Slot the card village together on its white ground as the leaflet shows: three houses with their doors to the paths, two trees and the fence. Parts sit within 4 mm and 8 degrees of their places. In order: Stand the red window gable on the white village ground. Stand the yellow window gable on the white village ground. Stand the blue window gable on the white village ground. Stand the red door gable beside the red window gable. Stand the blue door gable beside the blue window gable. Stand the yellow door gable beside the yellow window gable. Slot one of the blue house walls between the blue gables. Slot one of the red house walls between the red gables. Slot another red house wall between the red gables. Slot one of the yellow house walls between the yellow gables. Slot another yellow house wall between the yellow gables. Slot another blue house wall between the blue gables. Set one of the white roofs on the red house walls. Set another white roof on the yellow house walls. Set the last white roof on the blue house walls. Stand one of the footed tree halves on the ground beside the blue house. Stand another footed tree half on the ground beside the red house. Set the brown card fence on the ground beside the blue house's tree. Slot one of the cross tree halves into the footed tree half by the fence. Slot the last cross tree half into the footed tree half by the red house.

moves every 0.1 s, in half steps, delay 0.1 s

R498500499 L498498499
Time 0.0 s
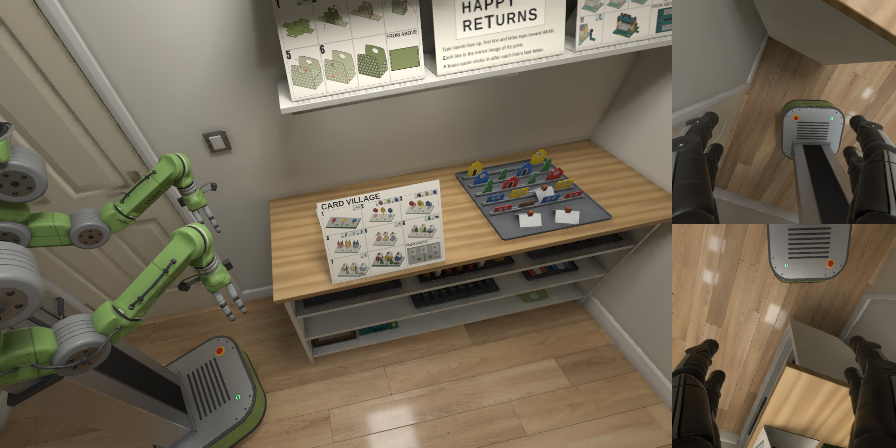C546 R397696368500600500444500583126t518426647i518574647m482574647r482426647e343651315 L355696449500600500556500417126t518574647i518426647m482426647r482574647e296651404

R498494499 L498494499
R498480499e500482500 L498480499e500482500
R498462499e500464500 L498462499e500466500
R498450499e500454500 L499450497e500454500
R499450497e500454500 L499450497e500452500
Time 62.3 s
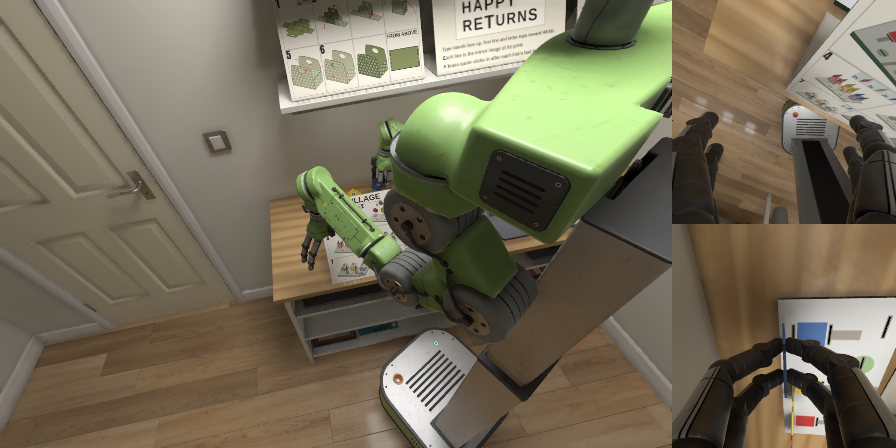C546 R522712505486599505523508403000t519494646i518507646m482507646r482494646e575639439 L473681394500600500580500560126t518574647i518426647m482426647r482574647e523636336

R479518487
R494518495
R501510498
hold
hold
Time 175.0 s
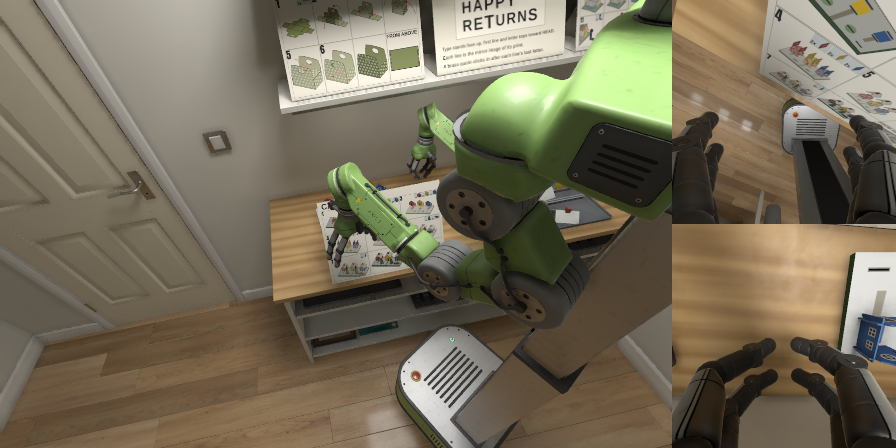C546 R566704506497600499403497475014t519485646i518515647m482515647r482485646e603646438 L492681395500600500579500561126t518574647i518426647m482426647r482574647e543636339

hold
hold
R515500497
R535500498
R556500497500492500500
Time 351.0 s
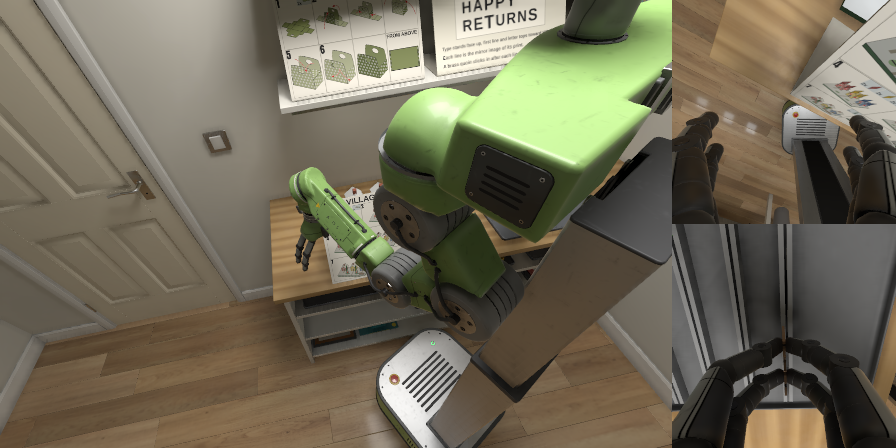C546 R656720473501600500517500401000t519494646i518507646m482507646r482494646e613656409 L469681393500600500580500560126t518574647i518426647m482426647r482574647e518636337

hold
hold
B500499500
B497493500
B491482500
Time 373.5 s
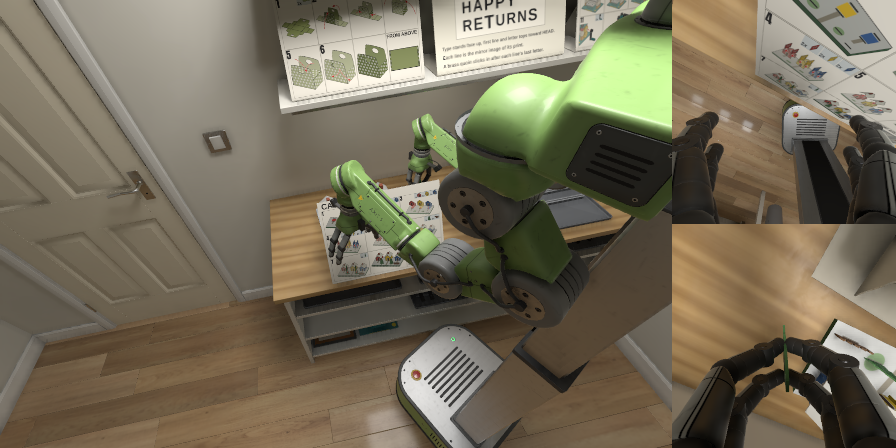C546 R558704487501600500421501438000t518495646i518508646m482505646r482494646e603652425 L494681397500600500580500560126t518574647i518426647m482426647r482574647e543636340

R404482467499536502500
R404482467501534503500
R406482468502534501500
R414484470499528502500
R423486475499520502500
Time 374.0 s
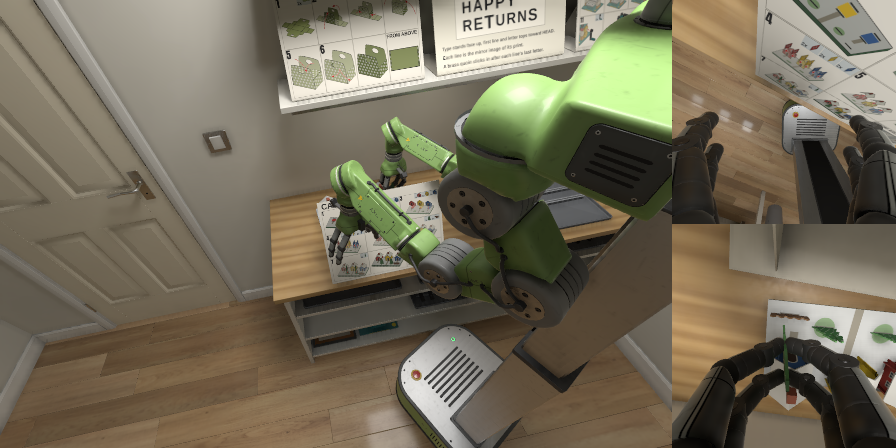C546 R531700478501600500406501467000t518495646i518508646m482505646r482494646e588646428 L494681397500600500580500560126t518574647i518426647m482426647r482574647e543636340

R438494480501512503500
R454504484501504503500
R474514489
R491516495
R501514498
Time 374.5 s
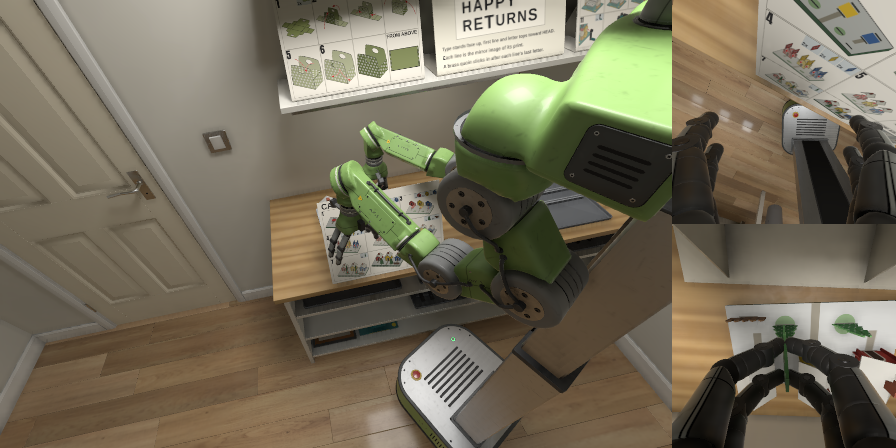C546 R515700474501600500403501477000t518495646i518508646m482505646r482494646e578640429 L493681397500600500580500560126t518574647i518426647m482426647r482574647e543636340

hold
hold
Ri499480490
hold
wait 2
R505498498i499480490
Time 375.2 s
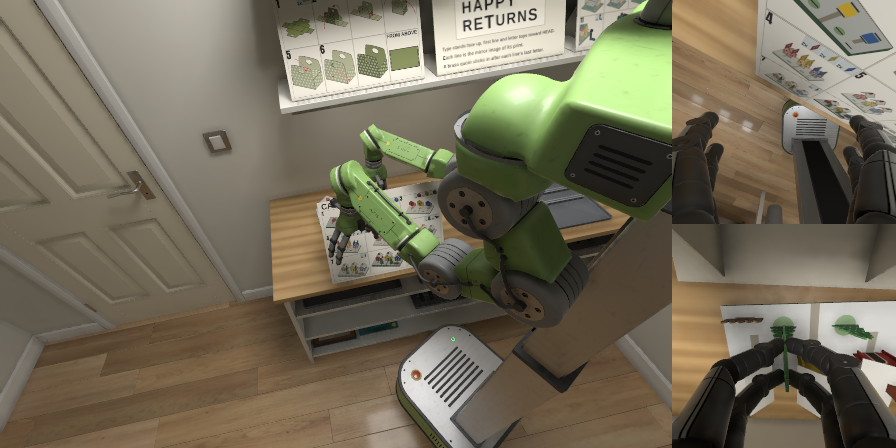C546 R515702473500600500403500476000t518495646i518508646m482505646r482494646e578640429 L494681397500600500580500560126t518574647i518426647m482426647r482574647e543636340

Ri499480490
Ri499480490
R502498501i499480490
Ri499480490
R503500499i499480490
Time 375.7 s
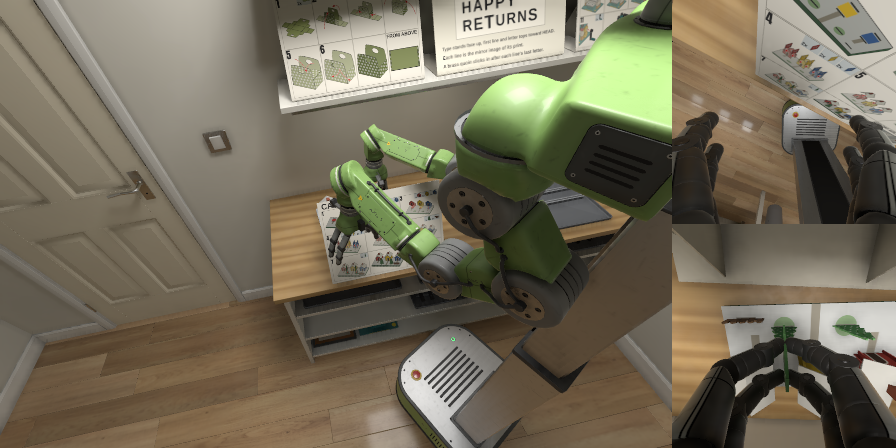C546 R516702473500600500403500476000t518495646i518508646m482505646r482494646e579640429 L494681397500600500580500560126t518574647i518426647m482426647r482574647e543636340

R505508498498498504500i499480490
R505516498499496506500i498480490
R505518498i498480490
R504516497499500502500i498480490
R503518499499500502500i498480490
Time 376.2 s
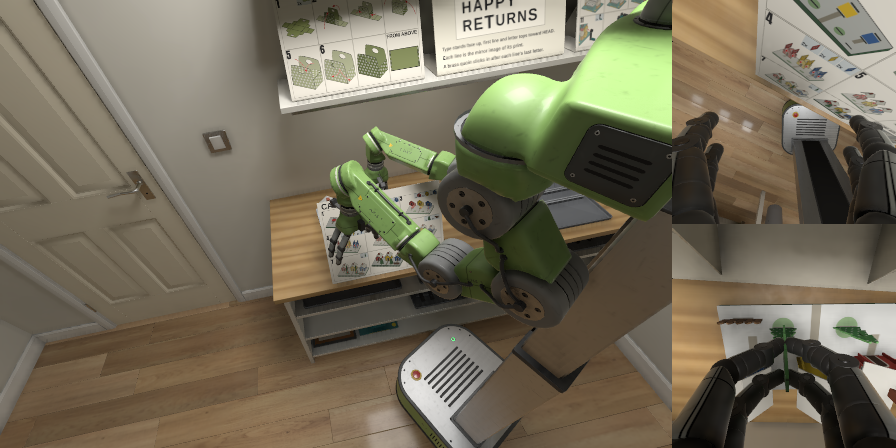C546 R516705473498600500403498475000t518495646i518508646m482505646r482494646e580642428 L494681397500600500580500560126t518574647i518426647m482426647r482574647e543636340

R503518499i498480490
R503520499i498480490
R503520499i498480490
R503520499i498480490
R503518499i498480490
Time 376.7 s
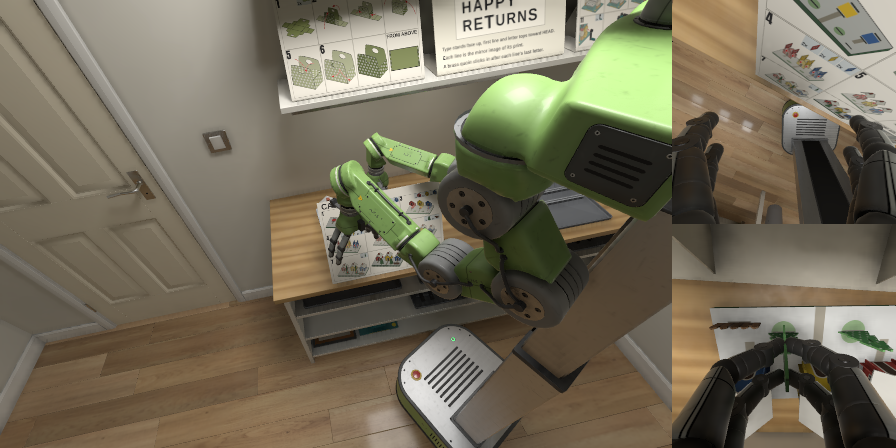C546 R516710473497600499403497475000t518495646i518508646m482505646r482494646e580642428 L494681397500600500580500560126t518574647i518426647m482426647r482574647e543636340

R503516499i498480490
R501514498i498480490
R501512498i498480490
R504512497i498480490
Ri498480490
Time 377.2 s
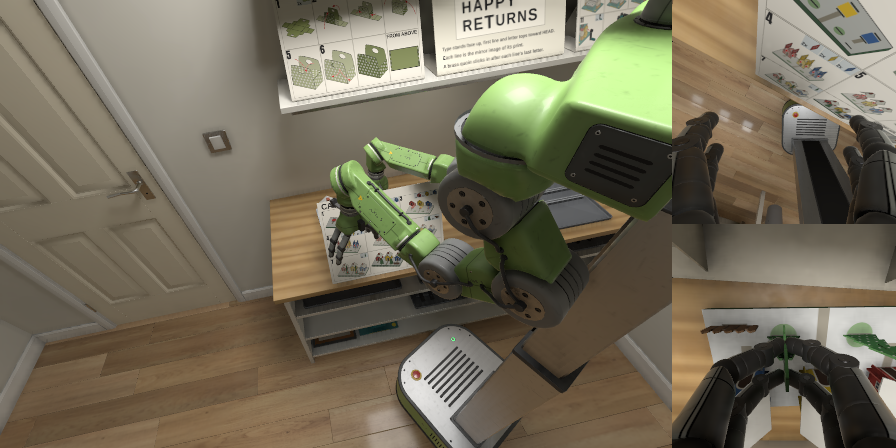C546 R516715473497600499403497475000t518495646i518508646m482504646r482494646e580642429 L494681397500600500580500560126t518574647i518426647m482426647r482574647e543636340

Ri498480490
Ri498480490
Ri498480490
R503502499i498480490
R502512501i498480490
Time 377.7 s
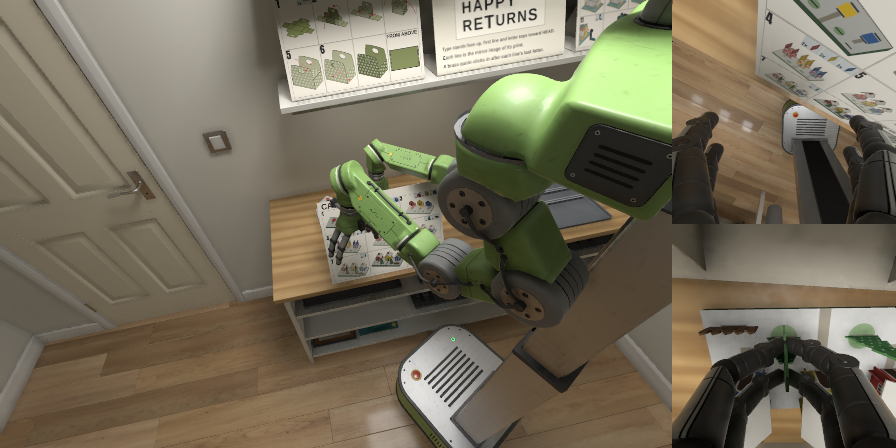C546 R516716473497600499403497475000t518495646i518508646m482504646r482494646e580642429 L494681397500600500580500560126t518574647i518426647m482426647r482574647e543636340

R502522501i498480490
R502526501i498480490
R503526499i498480490
R502516501i498480490
R504510497i498480490
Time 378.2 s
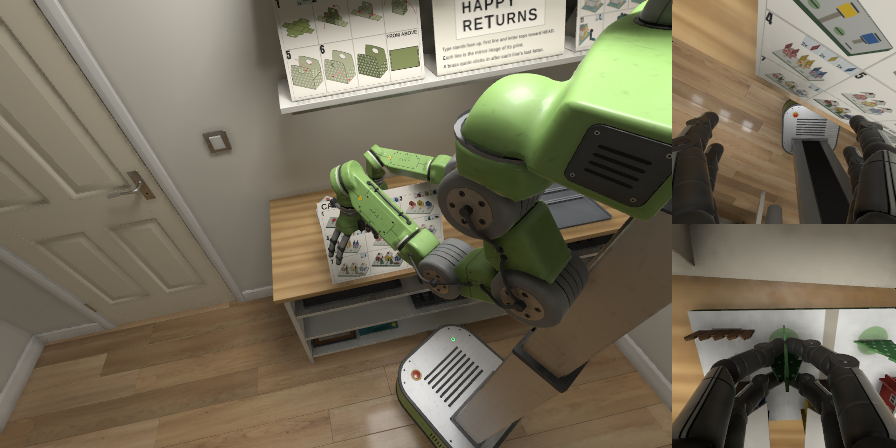C546 R516722474497600499403497475000t518495646i518508646m482504646r482494646e579641430 L493681397500600500580500560126t518574647i518426647m482426647r482574647e543636340

R501502498i498480490
Ri498480490
R503502499i498480490
Ri498480490
Rt500509496i498486494m500487494r500513494
R503500499t500503499i499496499m500496499r500504499
Rt500499500i500501500m500501500r500499500
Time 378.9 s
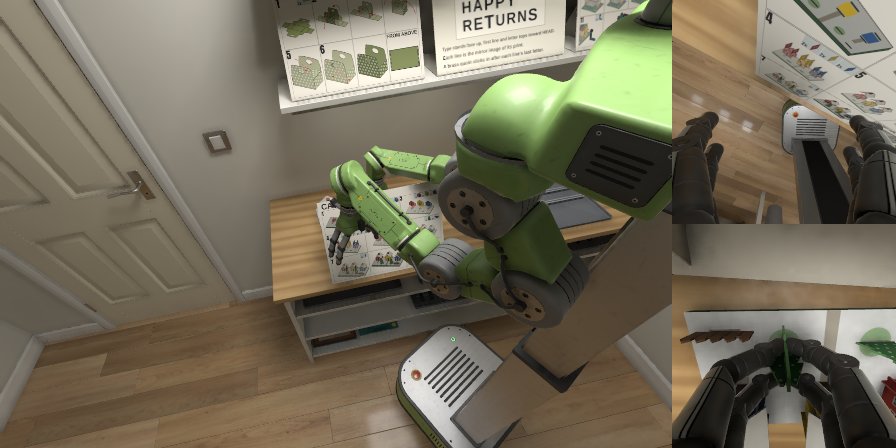C546 R516723474497600499403497475000t518495646i518508646m482505646r482494646e578641430 L494681397500600500580500560126t518574647i518426647m482426647r482574647e543636340

Rt500499500i500501500r500499500
Rt500498499i500501499m500502499r500498499
Rt500498499i500502499m500502499r500498499
Rt500493500i500506500m500506500r500494500
Rt500493501m500507501
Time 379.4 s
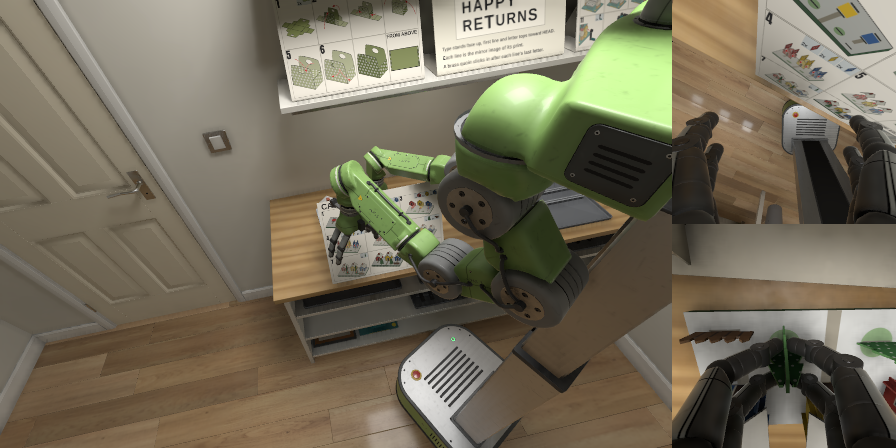C546 R516723474497600499403497475003t518492646i518511646m482508645r482491646e578641430 L494681397500600500580500560126t518574647i518426647m482426647r482574647e543636340

Ri500503501m500506501
R503492499i500501500
R503480499
R501464498r500499500
R504446497
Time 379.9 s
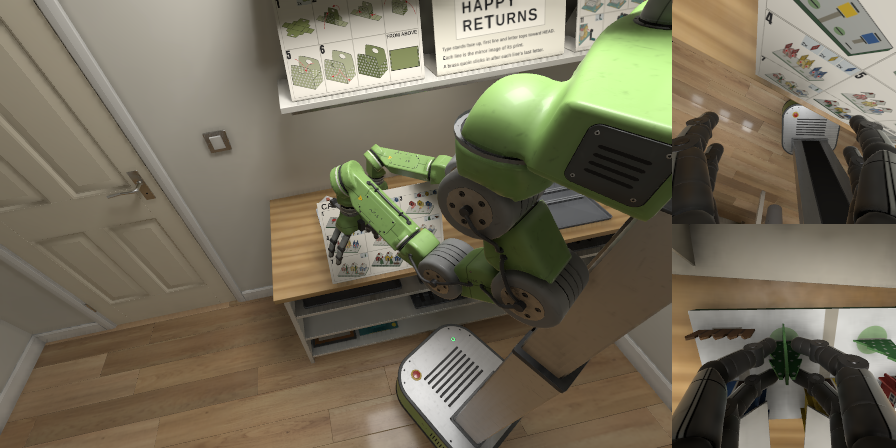C546 R516720474497600499403497475014t518485647i518515647m482514646r482486646e579641430 L494681397500600500580500560126t518574647i518426647m482426647r482574647e543636340

R508432502
R533432514
R561442526499496497500
R583468535499486497500
R597492542498476499500
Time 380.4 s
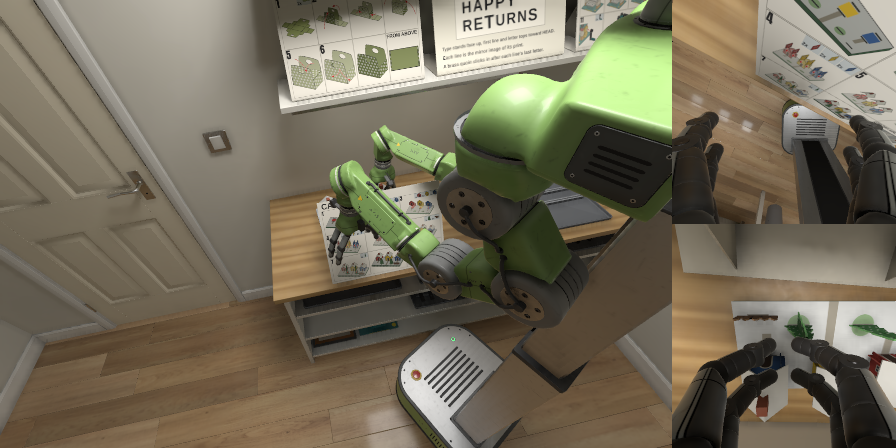C546 R524704478497600500404497472014t518485647i518515647m482515647r482485646e585645428 L493681397500600500580500560126t518574647i518426647m482426647r482574647e543636340

R604504543501472498500
R603504541501470498500
R602504538501470498500
R603504536501472498500
R605504533499472497500
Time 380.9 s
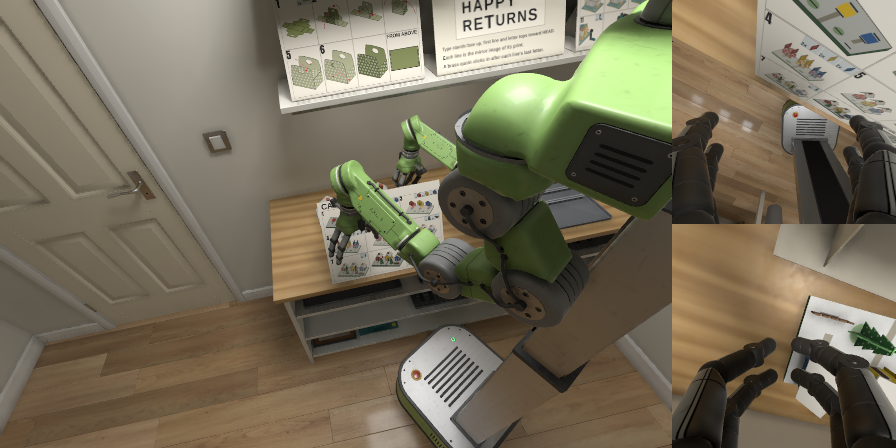C546 R551705489497600499415497448014t518485647i518515647m482515647r482485646e599650428 L494681397500600500580500560126t518574647i518426647m482426647r482574647e543636340

R603504532501472498500
R604504530501472498500
R605504528501470498500
R605502528501470498500
R605504524502472496500
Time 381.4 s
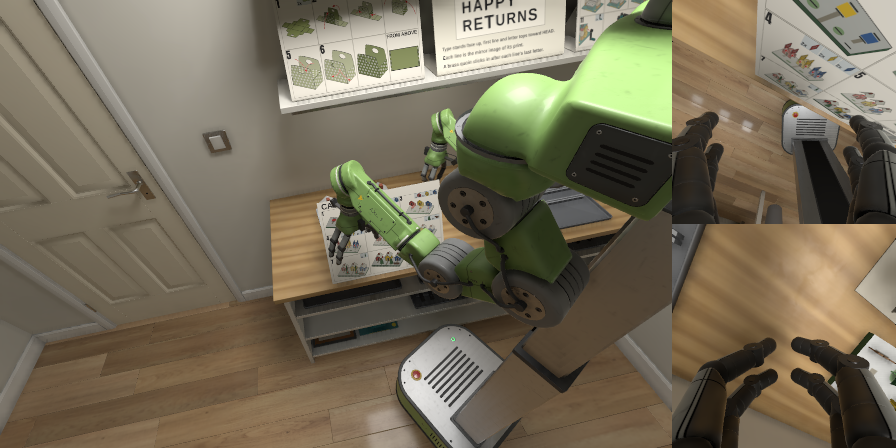C546 R580706497497600499432497427014t518485647i518515647m482515647r482485646e611653428 L494681397500600500580500560126t518574647i518426647m482426647r482574647e543636340

R605504522502472496500
R605504519501470498500
R605502517501470498500
R606502516501472498500
R607502514501472498500
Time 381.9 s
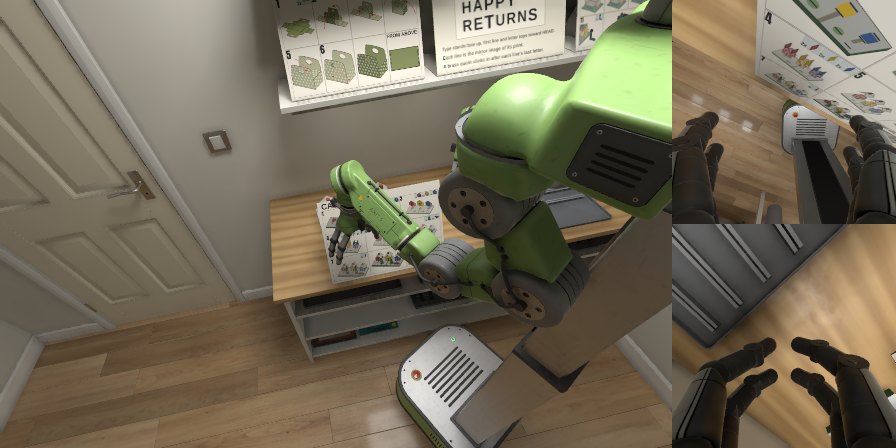C546 R608708503498600499454498411014t518485647i518515647m482515647r482485646e620653428 L494681397500600500580500560126t518574647i518426647m482426647r482574647e543636340

R606502511501472498500
R606502508501472498500
R606502508503470499500
R606502507503470499500
R607502505502472496500
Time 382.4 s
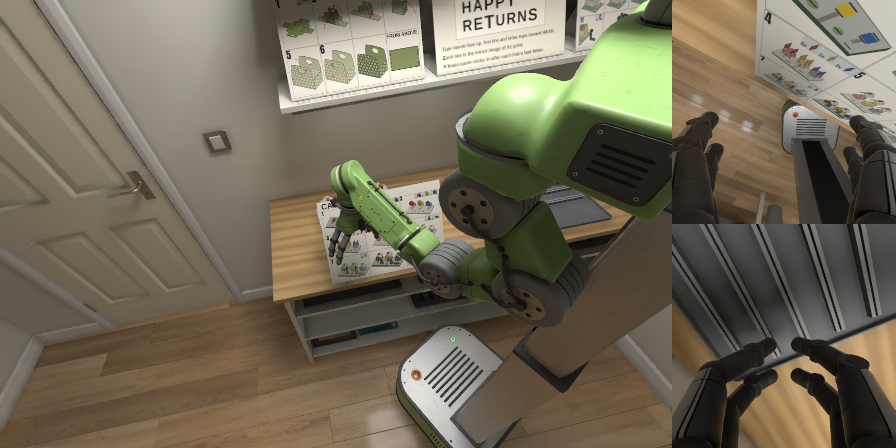C546 R637709507498600499480499402014t518485647i518515647m482515647r482485646e629651430 L494681397500600500580500560126t518574647i518426647m482426647r482574647e543636340

R606502502502472496500
R606502500501472498500
R606502495501472498500
R604502494501472498500
R595502494501476498500
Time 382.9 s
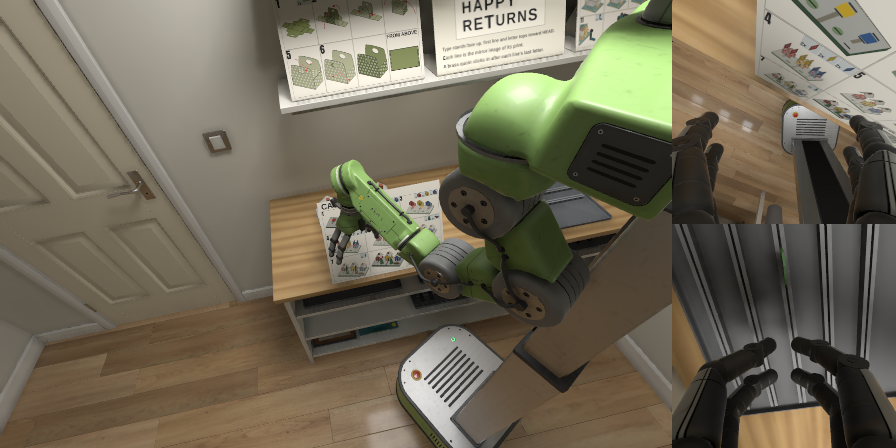C546 R667710507499600500506500400014t518485647i518515647m482515647r482485646e639648434 L494681397500600500580500560126t518574647i518426647m482426647r482574647e543636340

R584500493501484498500
R568498494501492498500
R555498494
R541498494
R528500494
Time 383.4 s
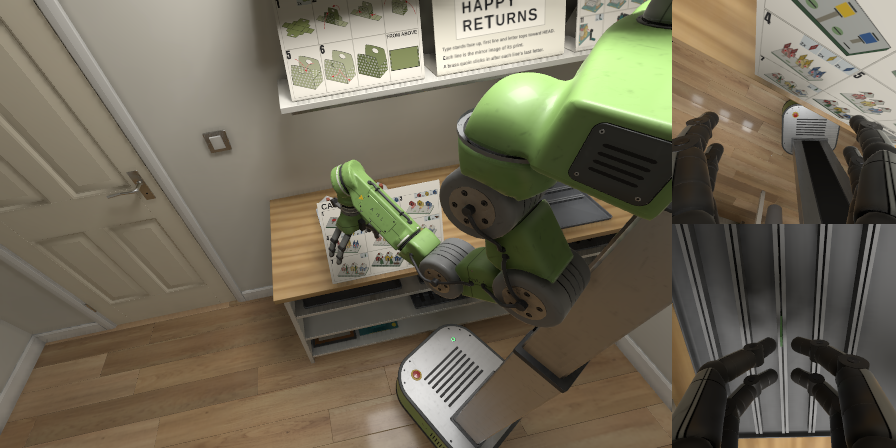C546 R686711506499600500517500401014t518485647i518515647m482515647r482485646e649644438 L494681397500600500580500560126t518574647i518426647m482426647r482574647e543636340

R513498496
hold
hold
hold
hold
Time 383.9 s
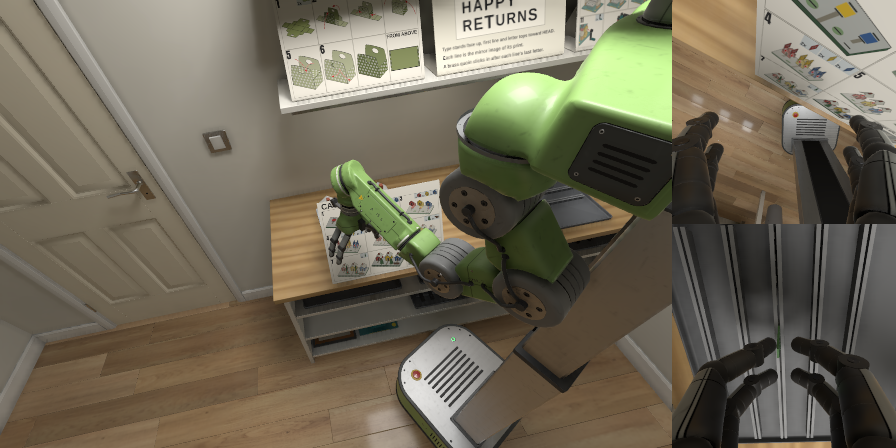C546 R689711506500600500516500401014t518485647i518515647m482515647r482485646e651643439 L494681397500600500580500560126t518574647i518426647m482426647r482574647e543636340

hold
hold
R497498496
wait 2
R498500499
R494510504
R487520507
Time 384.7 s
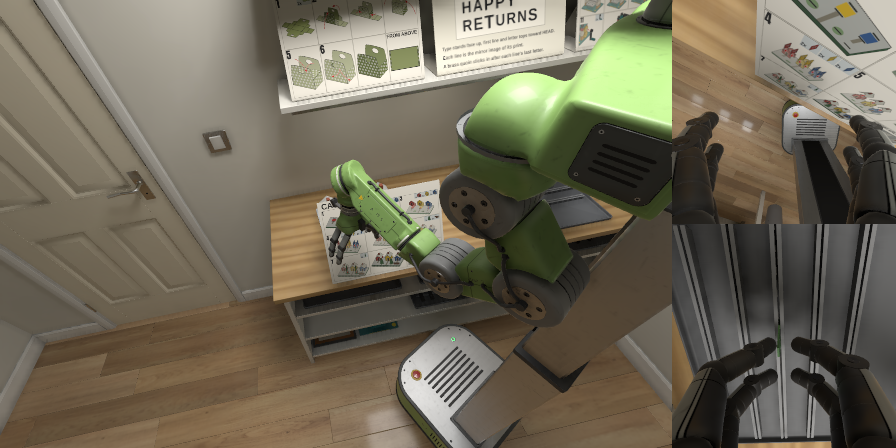C546 R688711506500600500516500401014t518485647i518515647m482515647r482485646e651643439 L494681397500600500580500560126t518574647i518426647m482426647r482574647e543636340

R490534506503500499500
R496546500
R499548497
R501540498t500503500i500497500m500497500r500502500
R500530496t500505500i500495500m500495500r500504500
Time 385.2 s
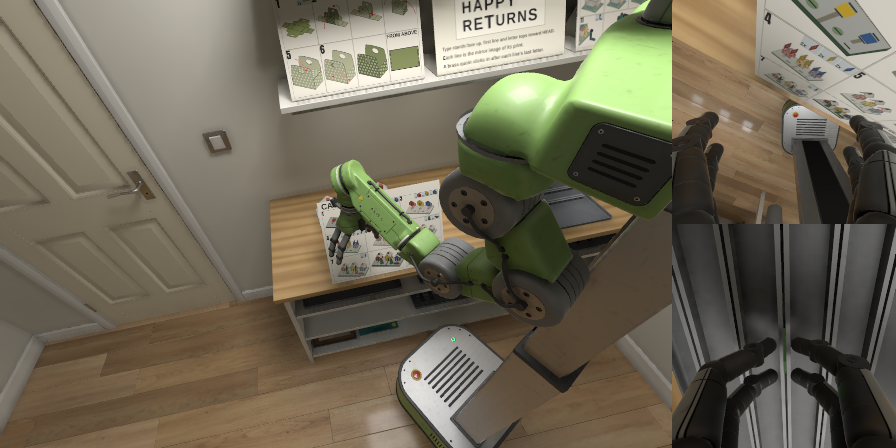C546 R687722507500600500517500401014t518485647i518515647m482515647r482485646e650644440 L494681397500600500580500560126t518574647i518426647m482426647r482574647e543636340

R500518496t500505500i500495500
Rt500505500i500495500m500495500r500504500
R499500497t500505500i500495500m500495500r500504500
Rt500505500i500495500m500495500r500504500
Rt500501500i500499500m500496500r500504500
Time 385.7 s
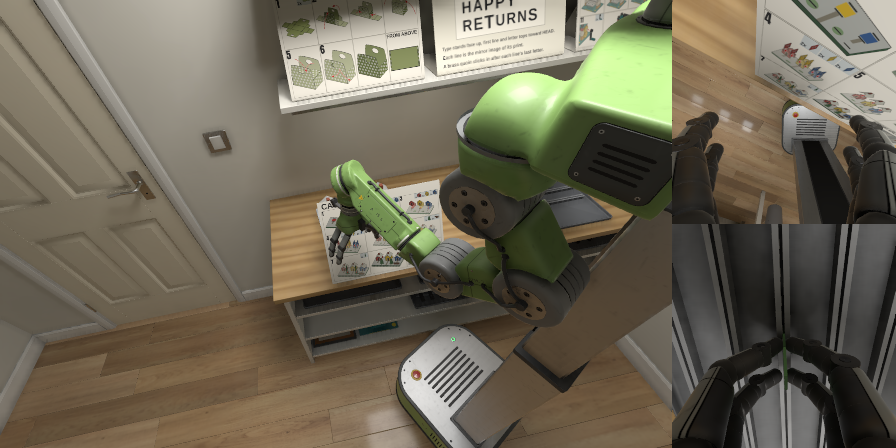C546 R687726507500600501516501401000t518493647i518509647m482507647r482491646e651644441 L494681397500600500580500560126t518574647i518426647m482426647r482574647e543636340

Rt500500499r500504500
Rt500505498i500493497m500495498r500504498
Rt500511496i500486494m500488494r500511495
Rt500515493i500479490m500481489r500517490
R499496497t500515492i500478489m500481489r500518490
R501484498m500481490
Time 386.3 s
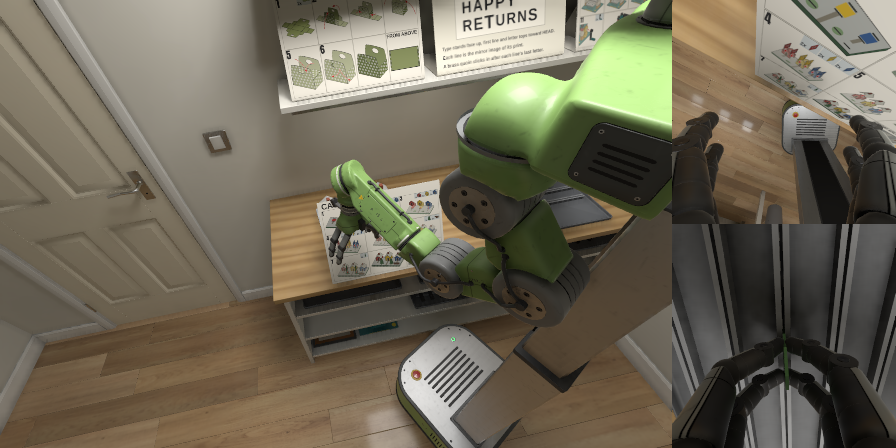C546 R687726507500600501516501401000t518495647i518508647m482504646r482494646e651645441 L494681397500600500580500560126t518574647i518426647m482426647r482574647e543636340

R497470496
R483460494t500514493
R465460489
R454472488
R450486488
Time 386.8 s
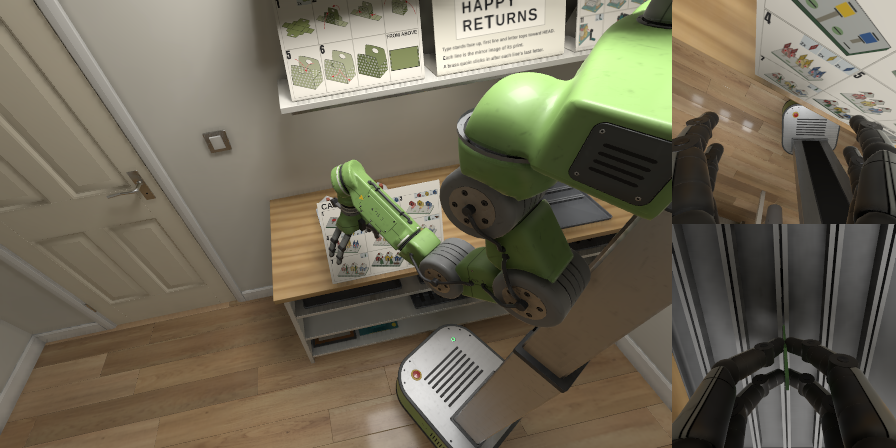C546 R682718506500600501516501401000t518495647i518508647m482504646r482494646e648646437 L494681397500600500580500560126t518574647i518426647m482426647r482574647e543636340

R461500489
R475508492
R488506496
hold
hold
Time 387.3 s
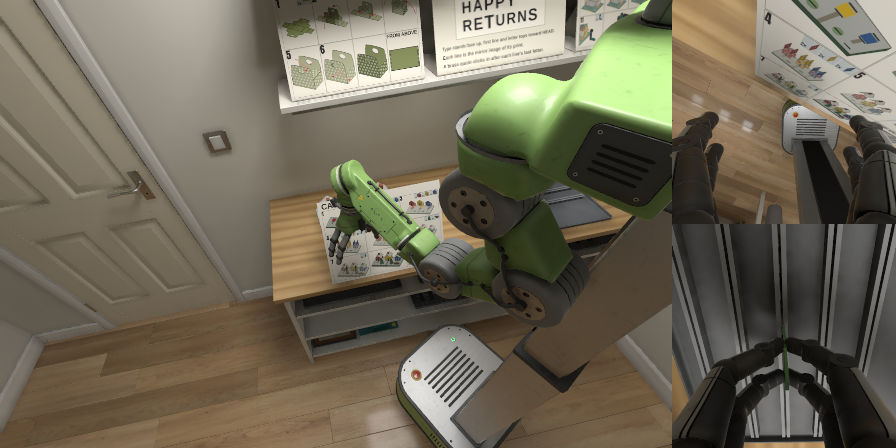C546 R674718505500600501516501401000t518495647i518508647m482504646r482494646e643649434 L494681397500600500580500560126t518574647i518426647m482426647r482574647e543636340

hold
B501501500
B505509500
B511522500
B517535500
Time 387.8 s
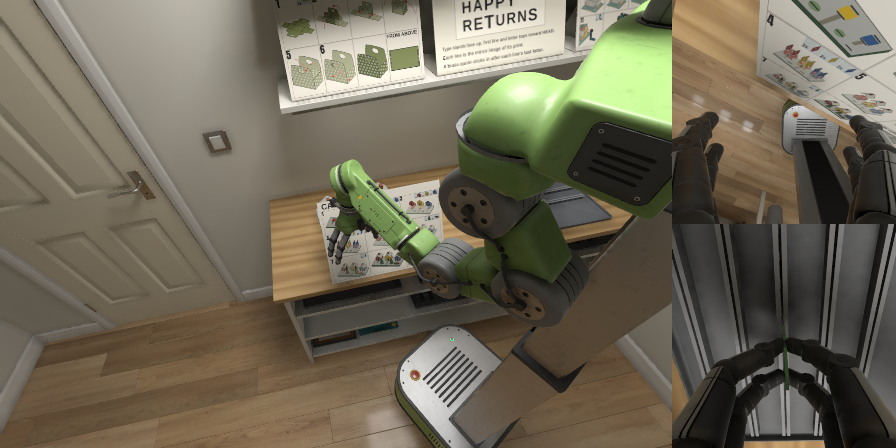C546 R673719504499600501516501401000t518495647i518508647m482504646r482494646e642649434 L492681397499600500580501560126t518574647i518426647m482426647r482574647e541636340

B522542501
B523544501
B521540501
B515529500
B507514500
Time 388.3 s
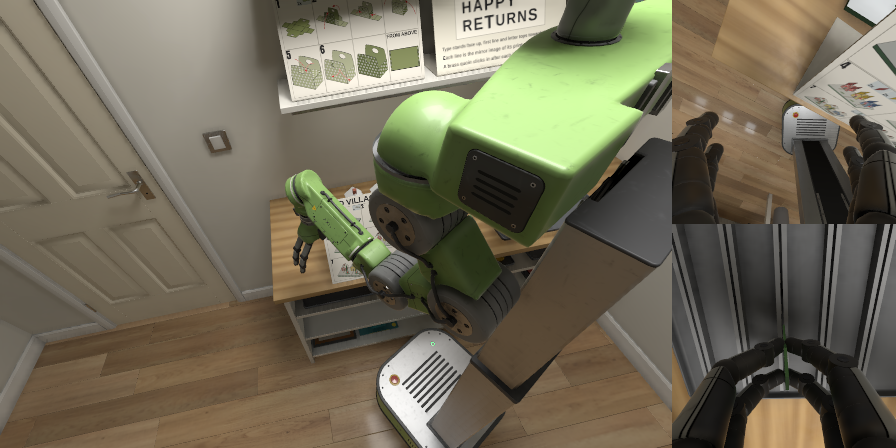C546 R645718500501600501517501401000t518495647i518508647m482504646r482494646e618649429 L465682392501600500580499561126t518574647i518426647m482426647r482574647e518636336

hold
hold
hold
hold
hold
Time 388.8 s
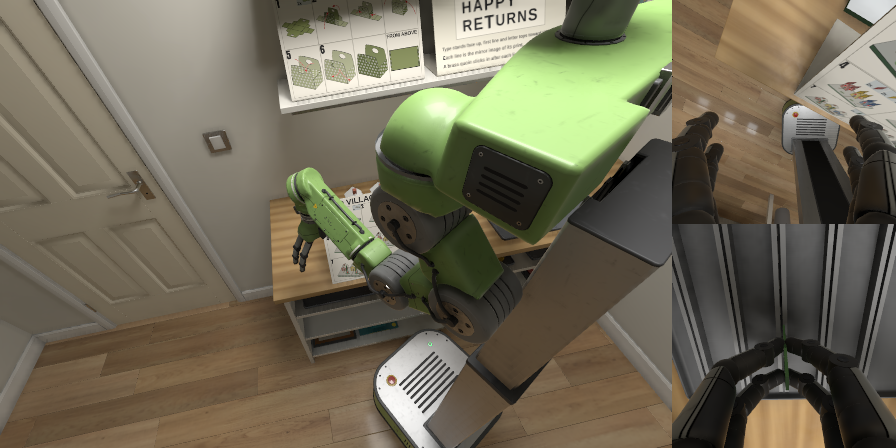C546 R647719500499600501517501401000t518495647i518508647m482504646r482494646e615649429 L467681392499600500580501560126t518574647i518426647m482426647r482574647e515636335

hold
hold
hold
hold
R494492504
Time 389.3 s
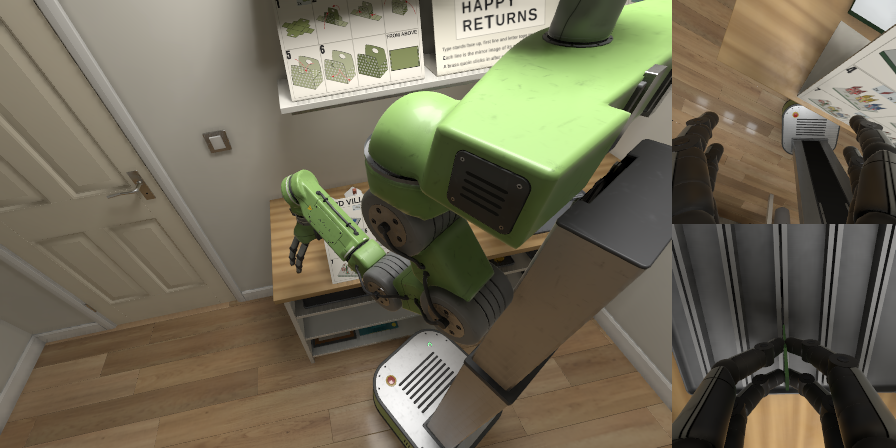C546 R645718500500600501517501401000t518495647i518508647m482504646r482494646e614649429 L465681392500600500580500560126t518574647i518426647m482426647r482574647e514636335

R476482508
R455480513500502500500
R435482518500506500500
R418482524500516500500
R410482526500522500500
